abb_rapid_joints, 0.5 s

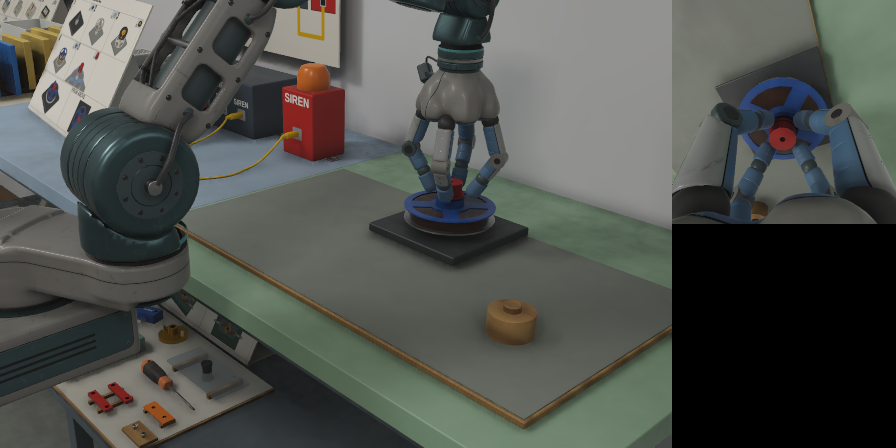R joints 64 -58 33 74 -1 74 60, 586 -202 938, 0 0 -100, 41 -91 0, 40, tips 0 -29 157, 29 0 157, 0 29 158, -29 0 158. Torso joints 533. Base. Camera -233 -875 1308, 62 69 -38, 75 -67 0
MoveAbsJ [64.3,-57.6,32.7,73.7,-0.5,73.5,59.9], vmax, fine, tool0;
g_MoveTo 39.6;
Set_thumb [0.0,-29.4,157.3];
Set_index [28.7,0.0,157.3];
Set_middle [0.0,29.3,157.6];
Set_ring [-29.0,0.0,157.5];
Set_torso [532.6];
Set_base [0.0,0.0,0.0];

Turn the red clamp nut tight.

MoveAbsJ [67.5,-61.5,34.7,70.4,0.1,74.9,-8.2], vmax, fine, tool0;
g_MoveTo 39.8;
Set_thumb [0.0,-29.1,157.4];
Set_index [29.1,0.0,157.4];
Set_middle [0.0,29.1,157.6];
Set_ring [-29.8,0.0,157.6];
